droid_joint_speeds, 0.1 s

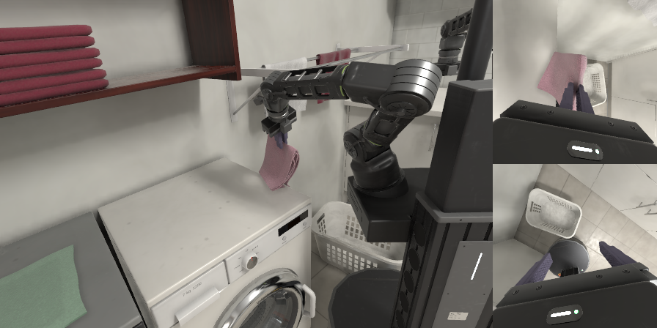R joints 91 -28 85 101 8 79 -8, 433 -198 1068, 0 0 -100, 0 -100 0, 110. L joints 21 -58 -37 130 -18 68 -18, 154 460 1021, 50 -5 -87, 51 -79 34, 10. Torso joints 505. Camera -745 458 1377, 89 14 -43, 11 -99 -10

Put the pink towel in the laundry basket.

[0.00, 0.00, 0.00, 0.00, 0.00, 0.00, 0.00, 0.00, 0.00, -0.19, 0.18, 0.20, 0.18, 0.01, 0.06, 0.95, 0.000]
